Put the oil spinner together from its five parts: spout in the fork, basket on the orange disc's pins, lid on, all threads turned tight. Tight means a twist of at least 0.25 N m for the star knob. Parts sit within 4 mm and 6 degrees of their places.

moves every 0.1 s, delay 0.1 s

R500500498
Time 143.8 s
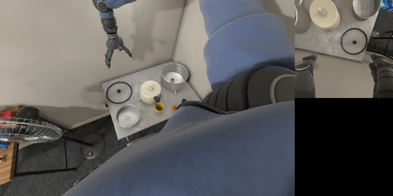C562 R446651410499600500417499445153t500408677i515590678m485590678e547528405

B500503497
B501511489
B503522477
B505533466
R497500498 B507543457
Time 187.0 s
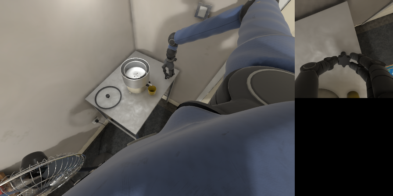C562 R542718434500600500557500418030t500473676i515526678m485526678e613563387

R499494498t500521492i500482494m500482494
R498484498501498500500m500483495
R493471497500492500500
R485458495500483500500
R475448493500475500500
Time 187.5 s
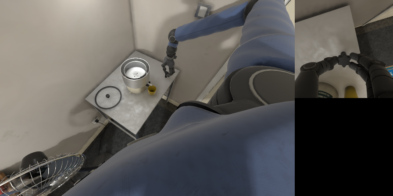C562 R540709433500600500564500423030t500474676i515526678m485525677e615561386

R469444491499468500500e494475505
R466442491499464499500
R465441491499463499500
R466442490499463500500
R466441490499463500500e488474506
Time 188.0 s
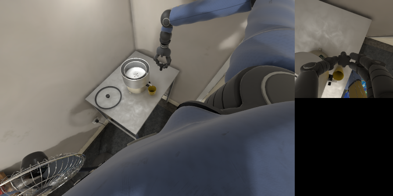C562 R524679429500600501597500475029t500474676i515526678m485525677e614549388

R463445489499462500500e480471509
R457451488499461499500
R450465486499461499500
R442483484499462500500
R441501483499464500500
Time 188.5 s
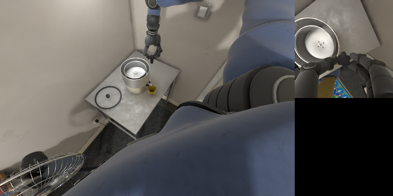C562 R502654423500600500589500545029t500474676i515526678m485525677e602535393

R446515484500467500500e450497518
R452527486500468500500
R455536487500467501500
R465539489500470501500
R479533492500476501500
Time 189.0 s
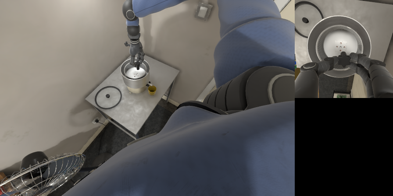C562 R475667415501600500545500589029t500474676i515526678m485525677e574535402

R491521496500485501500
R498509498
hold
hold
hold
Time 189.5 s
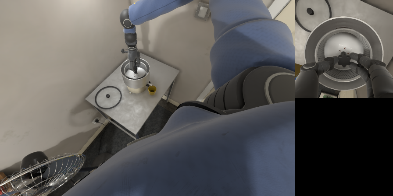C562 R471674414500600500528500596029t500474676i515526678m485525677e567540404

hold
hold
R500500498
hold
hold
hold
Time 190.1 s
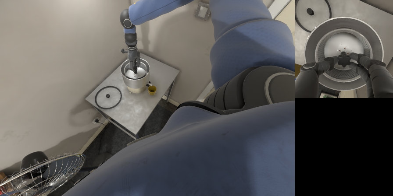C562 R471674414500600500528500596029t500474676i515526678m485525677e567540404

R500501497503500499500
R500503496506500498500
R500507497
R500510498
R500511499
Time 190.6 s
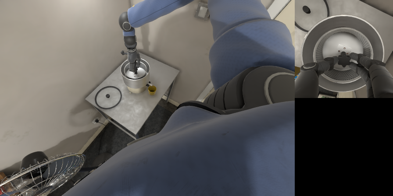C562 R472677414502600505528495596029t500474676i515526678m485525677e566540405

R499509499
R499507498
R500506498e499502500
Re499499500
hold
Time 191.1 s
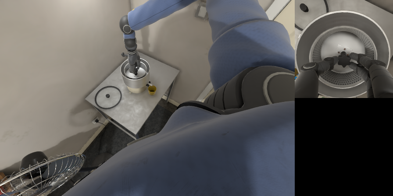C562 R471680414501600505528495596029t500474675i515526677m485525677e564541405

hold
hold
hold
R500502499500506500500
R500502499500513500500
R499502499501522500500
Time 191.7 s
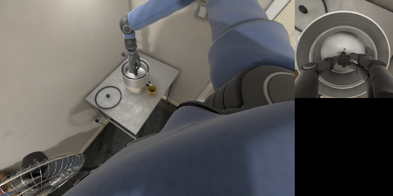C562 R471680414502600505534495594029t500474676i515526677m485525677e564542405

R499502499501530500500
R499502499500536500500
R499502499500541500500
R500502499500543500500
R500502499500543500500
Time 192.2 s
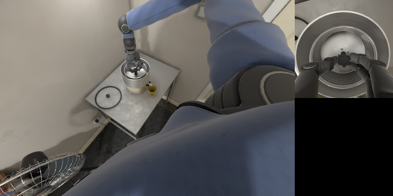C562 R471680414504600503583495556029t500474675i515526677m485525677e564546405

R500502498501543500500
R500502498501543499500e498506501
R500502498500544500500
R500502498500544500500
R500503498500543500500
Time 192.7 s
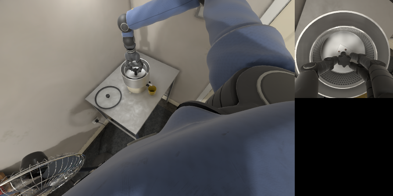C562 R471680414505600499598495479029t500474675i515526677m485525677e565551405

R500503498500543500500e505509499
R500502498500543500500
R500503498500543500500
R500503498500543500500
R500503497500544500500e508510498
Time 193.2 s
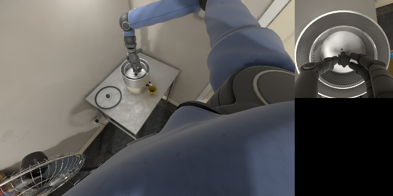C562 R471680414502600495547495412029t500474675i515525677m485525677e569557404

R500503497500543500500
R500503497500543500500
R500503497500543500500e507510498
R500503497500543500500
R500503497501543500500
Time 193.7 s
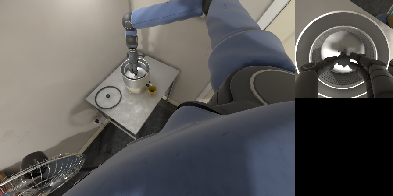C562 R471681414499600495477495403029t500474676i515525677m485525677e573561403

R500503497500543500500e509509497
R500503497500544500500
R500503497500544500500
R499503497500543500500e505507498
R499503497501543500500e503503499
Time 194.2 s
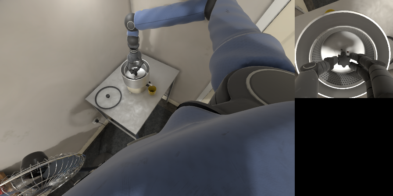C562 R471681414495600497414495450029t500474676i515525677m485525677e577566402

R499503497501543500500e502495500
R499503497500543500500e502496500
R499503497500543500500
R499503497500543500500e502506499
R499503497500543500500e497499501
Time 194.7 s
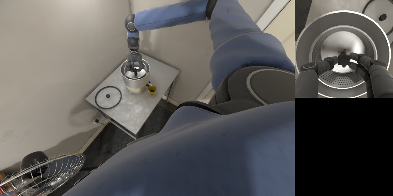C562 R471681414495600502404495527029t500474676i515525677m485525677e578565402

R499503498501543500500e496492502
R499503498501544500500
R499503498500543500500e495502501
R499503498500537500500
R499503498500529500500
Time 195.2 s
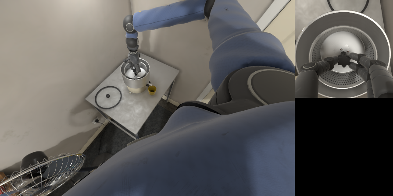C562 R471680414498600505457495590029t500474676i515525677m485525677e576564402

R499503498500517500500
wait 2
Rt500516495i500487496m500487496
Rt500505499i500495499m500495499
R500503498500499500500t500499500i500501500m500501500
R500503498500497500500t500498500i500502500m500502500
